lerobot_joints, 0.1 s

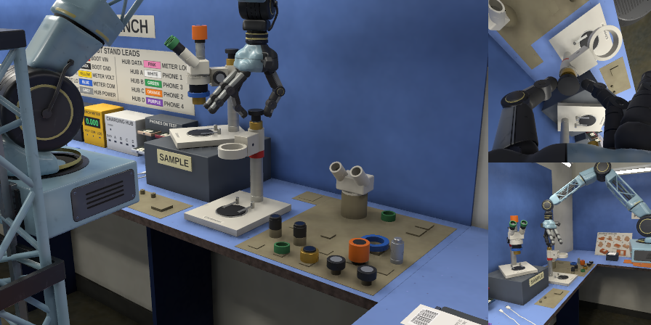R joints 21 36 32 95 -20 55 -123, 753 21 283, -2 3 -100, -77 64 3, 44, tips 0 -35 176, 30 125 157, 0 33 178, -30 125 157. Torso joints 625. Base. Camera -526 -855 599, 78 56 -29, 58 -82 -2
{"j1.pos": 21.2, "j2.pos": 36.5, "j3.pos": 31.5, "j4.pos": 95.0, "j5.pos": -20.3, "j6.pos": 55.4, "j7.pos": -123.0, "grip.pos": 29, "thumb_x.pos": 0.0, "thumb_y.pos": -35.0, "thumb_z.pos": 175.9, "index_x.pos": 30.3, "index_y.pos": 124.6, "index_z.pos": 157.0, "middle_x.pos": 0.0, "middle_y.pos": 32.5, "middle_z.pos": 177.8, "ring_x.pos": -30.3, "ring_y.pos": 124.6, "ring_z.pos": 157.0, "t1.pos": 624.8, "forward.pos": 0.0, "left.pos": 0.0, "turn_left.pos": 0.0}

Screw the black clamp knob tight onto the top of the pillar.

{"j1.pos": 24.6, "j2.pos": 38.4, "j3.pos": 37.3, "j4.pos": 94.5, "j5.pos": -25.3, "j6.pos": 57.5, "j7.pos": -144.6, "grip.pos": 25, "thumb_x.pos": 0.0, "thumb_y.pos": -32.3, "thumb_z.pos": 175.9, "index_x.pos": 30.3, "index_y.pos": 124.2, "index_z.pos": 157.9, "middle_x.pos": 0.0, "middle_y.pos": 28.6, "middle_z.pos": 177.8, "ring_x.pos": -30.3, "ring_y.pos": 125.0, "ring_z.pos": 157.3, "t1.pos": 624.8, "forward.pos": 0.0, "left.pos": 0.0, "turn_left.pos": 0.0}
